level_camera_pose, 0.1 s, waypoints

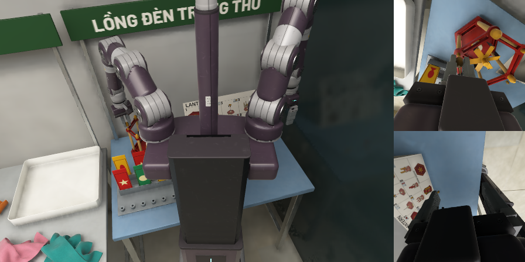R 333 761 886, 0 100 0, 34 0 -94, 94. L -411 927 1050, 1 100 0, 88 -1 47, 16. Base. Camera 1140, -3 69 72, 100 5 0
R583690471500600500534500406094 L397732513501600500588499547016 B500500500

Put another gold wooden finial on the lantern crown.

L397734513501600500588500547000
